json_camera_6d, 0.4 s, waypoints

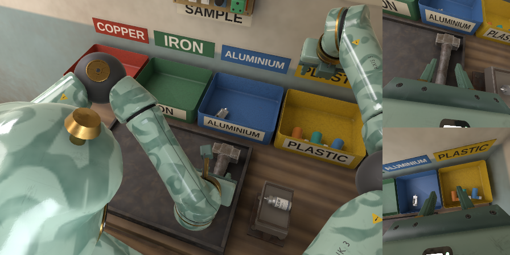R 316 -139 715, 16 18 97, 95 23 -20, 49. L 65 120 723, 27 -10 96, 94 27 -23, 46. Base. Camera 711, 0 -65 -76
{"right": {"position": [0.316, -0.139, 0.715], "rotation": [0.260, -0.956, 0.137, 0.952, 0.230, -0.201], "gripper": 0.049}, "left": {"position": [0.065, 0.120, 0.723], "rotation": [0.235, -0.957, -0.169, 0.935, 0.270, -0.229], "gripper": 0.046}, "base": [0.000, 0.000, 0.000]}

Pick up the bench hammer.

{"right": {"position": [0.316, -0.139, 0.715], "rotation": [0.260, -0.956, 0.137, 0.952, 0.230, -0.201], "gripper": 0.049}, "left": {"position": [0.067, 0.127, 0.747], "rotation": [0.242, -0.956, -0.169, 0.935, 0.276, -0.222], "gripper": 0.042}, "base": [0.000, 0.000, 0.000]}
